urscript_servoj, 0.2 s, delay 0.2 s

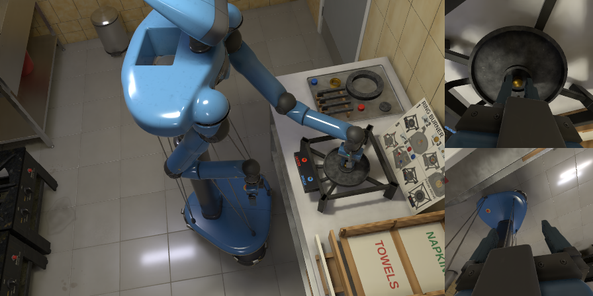R joints 0 -40 140 0 -100 0, 194 -215 73, 0 0 -100, 0 -100 0, 94. L joints -27 41 54 0 -94 98, 601 -53 94, 0 -1 -100, 94 -33 0, 28. Torso joints 776. Base. Camera 351 -1021 1716, -17 53 -83, 98 12 -12
servoj([0.0019, -0.6999, 2.4435, 0.0033, -1.7440, -0.0003]) # right
rq_move(0) # right
servoj([-0.4726, 0.7126, 0.9372, 0.0072, -1.6442, 1.7028]) # left
rq_move(178) # left
set_torso([0.776])
set_base([0.000, 0.000, 0.0000])

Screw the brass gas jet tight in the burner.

servoj([-0.4739, 0.7138, 0.9355, 0.0037, -1.6439, 2.6089]) # left
rq_move(177) # left
set_base([0.000, 0.000, -0.0002])
